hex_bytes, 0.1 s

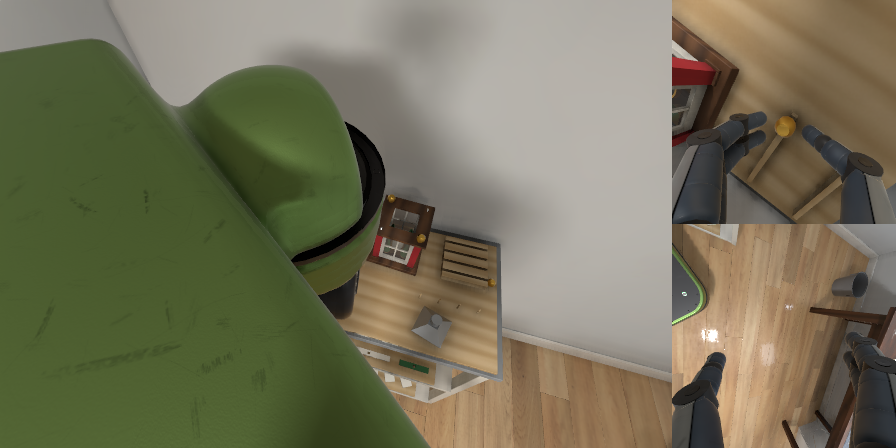R 405 887 -250, 43 90 2, 90 -43 3, 126, tips 0 -75 146, 12 74 147, -12 74 147. L 8 934 583, 29 96 -3, -95 28 -16, 38, tips 0 28 145, 12 -27 147, -12 -27 147. Base. Head 68 55. Camera 998, 0 82 58, 100 0 0

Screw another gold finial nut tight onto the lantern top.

8008008008008008000008008008008008008008008008007F27FC81371A7D4925B22800800800800800800800800800800800800800800
